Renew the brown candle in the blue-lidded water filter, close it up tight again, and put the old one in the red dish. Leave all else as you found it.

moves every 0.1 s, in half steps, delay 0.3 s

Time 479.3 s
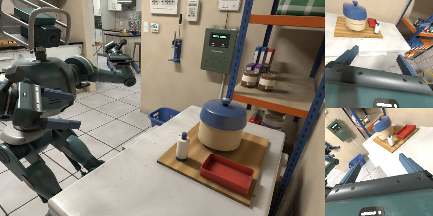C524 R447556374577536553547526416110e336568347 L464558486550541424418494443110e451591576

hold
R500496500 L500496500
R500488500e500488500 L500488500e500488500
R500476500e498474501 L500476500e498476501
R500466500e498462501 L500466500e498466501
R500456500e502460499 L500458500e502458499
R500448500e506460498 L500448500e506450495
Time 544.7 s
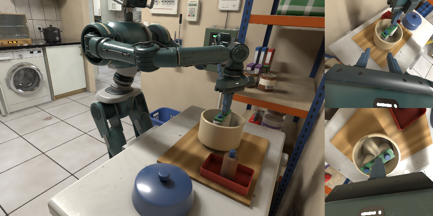C524 R564574425501600500418500442000e489528425 L579555475500571429400500500049e568557577

R542500528501468502500
R549500507501468502500
R542500482500470500500
R529500462500470497500
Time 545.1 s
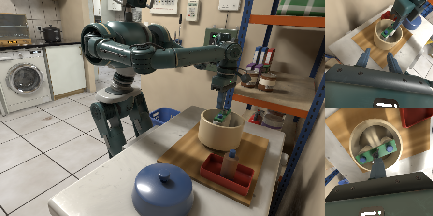C524 R563575433500600500433500425000e489529425 L579555475500571429400500500049e568557577

R503500452500470497500
R481500456499470498500
R462500469497470500500
R453502492500468500500
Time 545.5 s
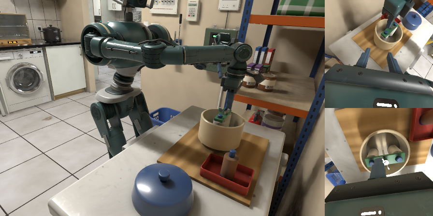C524 R571575431499600500453500412000e497526436 L579555475500571429400500500049e568557577

R457502516501470502500
R462502533500470503500
R492500547500468500500
R517502548501468502500
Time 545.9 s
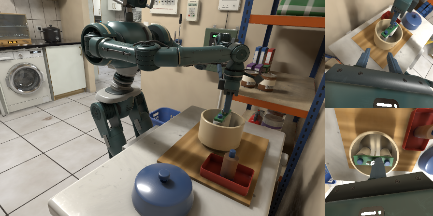C524 R566575425501600500475500403000e490527426 L579555475500571429400500500049e568557577

R539500533501470502500
R549500510500470500500
R546500487502468499500
R531500465500470500500
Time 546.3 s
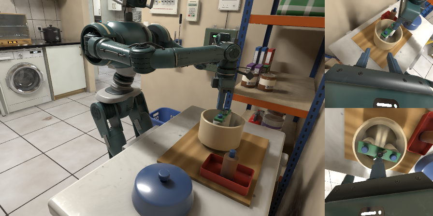C524 R563575433500600500498500400000e489528425 L579555475500571429400500500049e568557577

R507498454499470498500
R484500451499470498500
R466502466499470498500
R454502488500470500500
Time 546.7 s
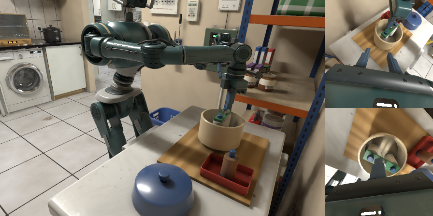C524 R571575431499600501521501402000e497526435 L579555475500571429400500500049e568557577

R453502512498470501500
R466500534500468500500
R489500547501468502500
R510500548501470502500
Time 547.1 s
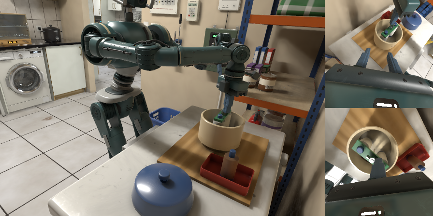C524 R566575425500600500542500409000e490527427 L579555475500571429400500500049e568557577

R527500535500472500500
R534498524500476500500
R523490510500488500500
R506482498500496500532
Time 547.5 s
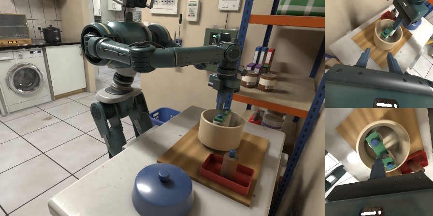C524 R562575432500600500562500422000e488528424 L579555475500571429400500500049e568557577

R496482482
R497488474
R500496474
R499498480
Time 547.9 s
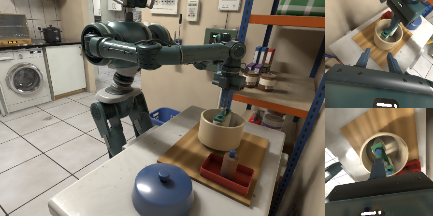C524 R567573435500600500571500429002e492526429 L579555475500571429400500500049e568557577

R499500488
hold
hold
R500500500
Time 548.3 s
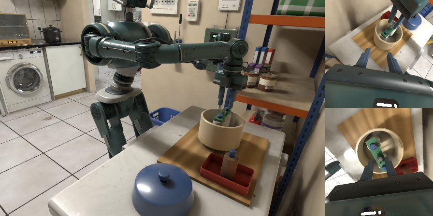C524 R567572430500600500571500429032e492525428 L579555475500571429400500500049e568557577

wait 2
R500514500500494500497
R500526500500488500500
R499532498500486500500
R500526500500488500500
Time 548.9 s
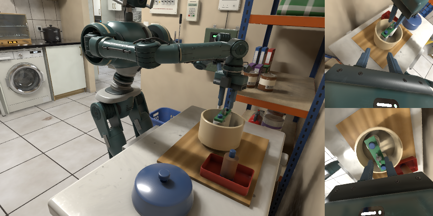C524 R566572430500600500571500429032e492525428 L579555475500571429400500500049e568557577

R500516500
R500506500500498500500
R500500500
R500500500500500500471
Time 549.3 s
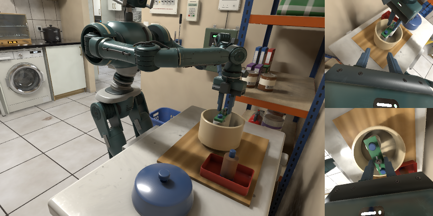C524 R566578429500600500577500436029e491528428 L579555475500571429400500500049e568557577

hold
hold
hold
R500500500500506500500
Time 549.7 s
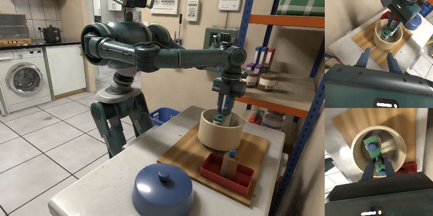C524 R566578429500600500577500437024e491528428 L579555475500571429400500500049e568557577

R500500500500538500500
R500500500500572500500
R500500500500588500500
R502500499500590500500
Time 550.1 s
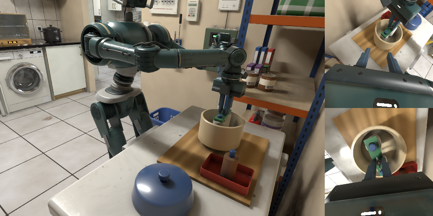C524 R566578429500600500576500435017e491528428 L579555475500571429400500500049e568557577

R502500499502590499500
R502500499502590499500
R502500499500592500500e500510503
R502500499500592500500
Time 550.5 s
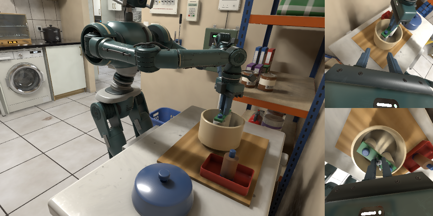C524 R566578430499600500526500404017e491528428 L579555475500571429400500500049e568557577

R502500499499590498500
R502500499499588498500
R502500499500574500500
R502500499500558500500
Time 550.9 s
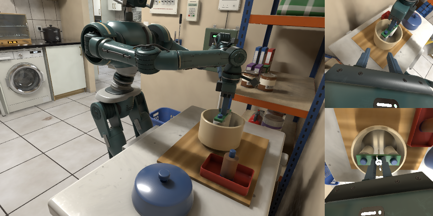C524 R566578430499600500459500409017e492530428 L579555475500571429400500500049e568556577

R500500500500552500500
R500500500500550500500
R500500500500550500500
R500500500500550500500
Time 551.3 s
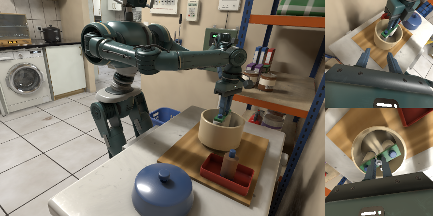C524 R566578429500600500417500444017e492530428 L579555475500571429400500500049e568556577

R500500500500550500500
R500500500500546500500
R500500500500530500500
hold
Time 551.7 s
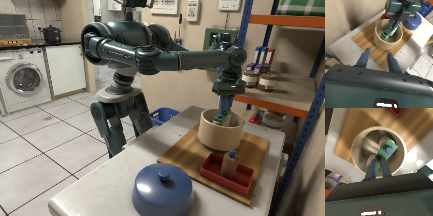C524 R566578429500600500402500478016e492531428 L579555475500571429400500500049e568556577

hold
R500500500500502500517
hold
hold
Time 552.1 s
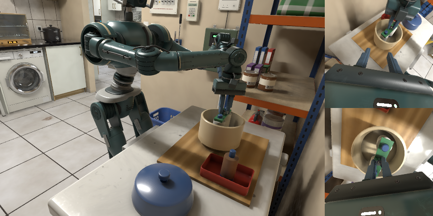C524 R566578429500600500400500499016e492531428 L579555475500571429400500500049e568556577

hold
R500496500
R500480500
R499460498
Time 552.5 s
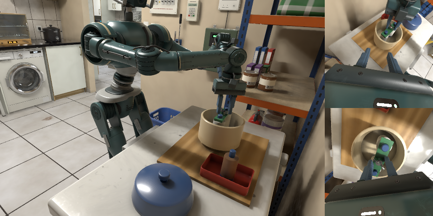C524 R566578429500600500400500500033e492531428 L579555475500571429400500500049e568556577

R490446490496496498500
R476446476492492496527
R453466453484486492500
R435490434480480491500
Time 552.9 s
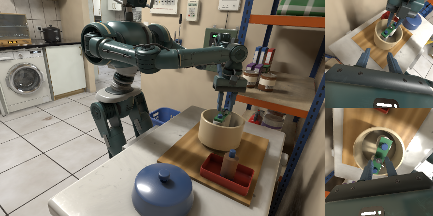C524 R566574429500600500400500500033e492529428 L579555475500571429400500500049e568556577

R427504427477476490500
R429506426475474491500
R427506427475476491500
R429506429477476490500
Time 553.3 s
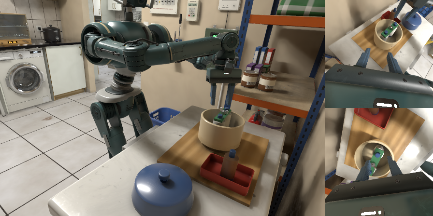C524 R557566420506599489401504490052e480526417 L579555475500571429400500500049e568556577

R429504429477476490500
R430504428475476491500
R430504428475476491500
R429504429475476491500
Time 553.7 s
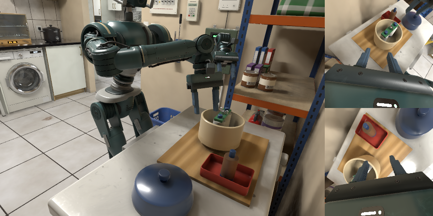C524 R541568404517595473405508470060e459528404 L579555475500571429400500500049e568556577

R429508429475476491500
R433516431477476490500
R435528434477476490500
R438542437477478490500
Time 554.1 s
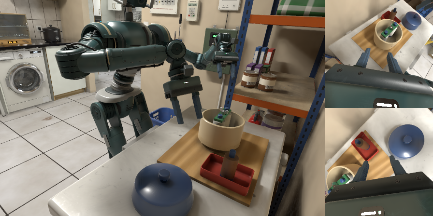C524 R525568388530587460413507451060e435530399 L579555475500571429400500500049e568556577

R445554447480482491500
R455560456484484492500
R471550470489488496500
R482534481493492498500
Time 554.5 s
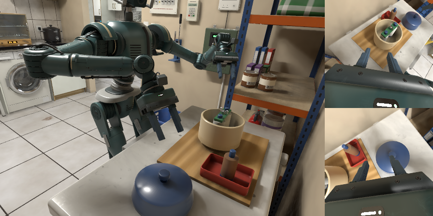C524 R511575373544576452424503436060e412531402 L579555475500571429400500500049e568556577

R491518492496496498500
hold
hold
hold
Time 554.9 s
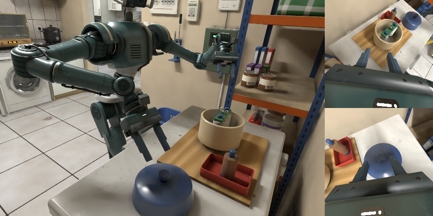C524 R504585366551570450430500428060e403532405 L579555475500571429400500500049e568556577

hold
R507510492500500500494
R512524486
R518536481
R521540481
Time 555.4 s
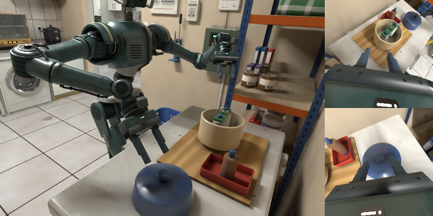C524 R503586366552569450430500428060e402532405 L579555475500571429400500500049e568556577

R519536482
R514528486
R510520490
R508514491
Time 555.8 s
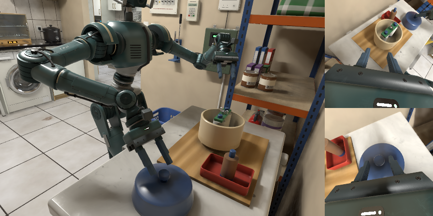C524 R507594362552569450430500428054e407535404 L579555475500571429400500500049e568556577

R505508493
R500504497
hold
R500500503500500500460
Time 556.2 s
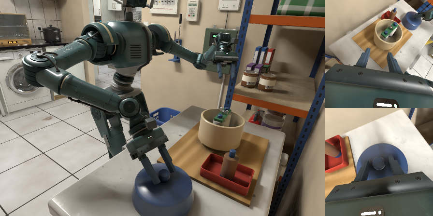C524 R510598359552569450430500428054e411537403 L579555475500571429400500500049e568556577

R500498500500500500460
R500498500500500500460
R500500500500500500460
R500500500500502500466
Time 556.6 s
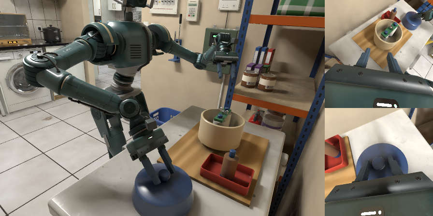C524 R510598360552569450430500428046e411537403 L579555475500571429400500500049e568556577

hold
R500500500500500500500
hold
hold
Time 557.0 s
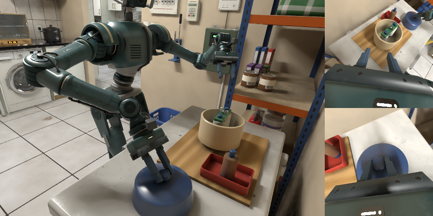C524 R510598359551569450430500429033e411537403 L579555475500571429400500500049e568556577

R500480500
R500456500e492478499
R502422499
R500398500
R501390502
R504390505
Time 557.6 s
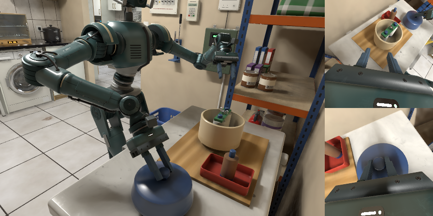C524 R509594359551570450430500428033e410536403 L579555475500571429400500500049e568557577

R512392516499498498500
R523396525499494498500
R539410543499490498500
R553428560499488498500
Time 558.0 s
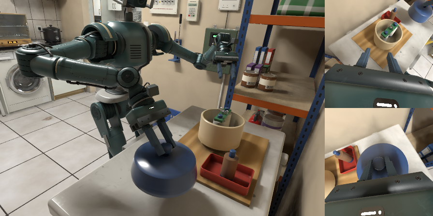C524 R510572360551570450430500428033e408530403 L579555475500571429400500500049e568557577

R563452573499486498500e547486488
R568470579499484498500e553490489
R570484582499482498500e558496490
R571494584500482500500e563500493
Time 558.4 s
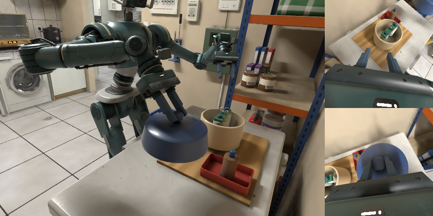C524 R517554369554570453435500424033e414528401 L579555475500571429400500500049e568557577

R571492584502482499500e567498498
R570492585500482497500e565492502
R569492583499482498500
R569494583500482500500
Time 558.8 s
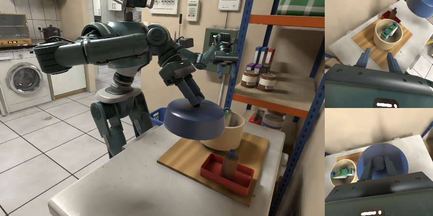C524 R533550386560570461445500416033e427526399 L579555475500571429400500500049e568556577

R570494585500484500500
R570494585499484498500
R569494583499482498500
R566498580500482500500
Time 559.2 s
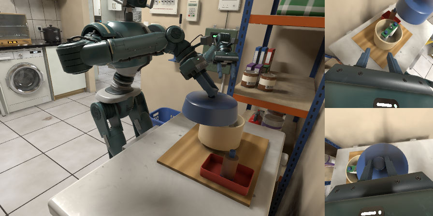C524 R548549405565570469457500410033e442525400 L579555475500571429400500500049e568557577

R551518564500486500500
R535542544500492500500e534512514
R516558520502496499500
R503560508
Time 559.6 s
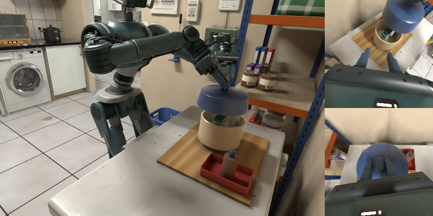C524 R564549423568570478469500405033e459525404 L579555475500571429400500500049e568557577

R498548501
R497532500
R497524500
R497522500
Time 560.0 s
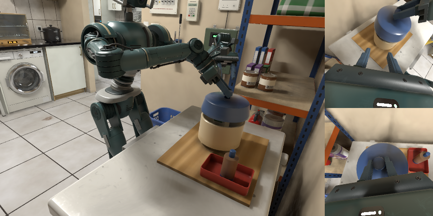C524 R569560429569570481473500404033e463530406 L579555475500571429400500500049e568557577

hold
R498502501
R498502501500500500500
hold
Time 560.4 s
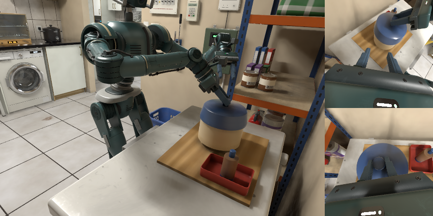C524 R569567429569569481473500404033e463534406 L579555475500571429400500500049e568557577

R498504501500500500527
hold
R500504500
hold
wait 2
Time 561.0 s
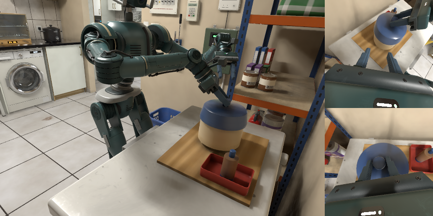C524 R568567429570569481473500404044e463534406 L579555475500571429400500500049e568557577

R498496501
R491482502
R481462502
R465440494500502500500
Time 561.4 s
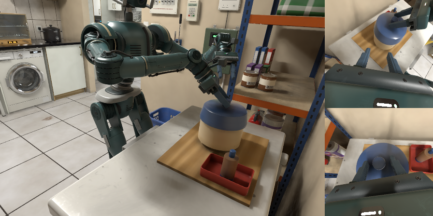C524 R569568429570569481473500404060e463534406 L579555475500571429400500500049e568557577

R448430483500504500500
R435446460501508502500e439468477
R424466440500510503500
R421474430500512503500
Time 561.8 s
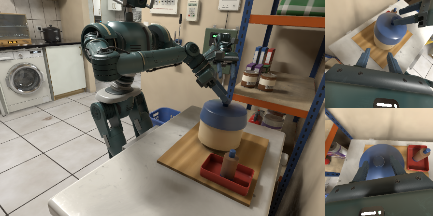C524 R564560429570569480472500404060e460531405 L579555475500571429400500500049e568557577

R421476430501512502500
R425476431501512502500
R430478438501512502500
R447484453501508502500
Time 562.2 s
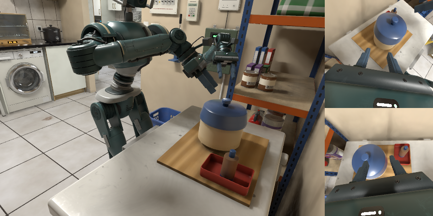C524 R549550417567570475466500406060e444526400 L579555475500571429400500500049e568557577

R464490467498506501500
R482496484
hold
R500502500501500502500
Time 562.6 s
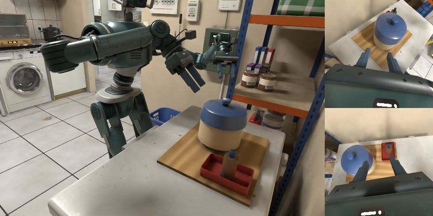C524 R534546404565571471458501409060e428525399 L579555475500571429400500500049e568557577

hold
R503500500
hold
R500500500
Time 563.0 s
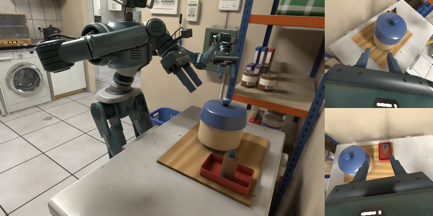C524 R531545402564571470457500410060e426525400 L579555475500571429400500500049e568557577

hold
hold
hold
hold
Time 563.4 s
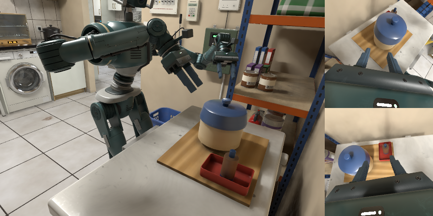C524 R532545402564571470457500410060e426525399 L579555475500571429400500500049e568557577

hold
hold
hold
hold
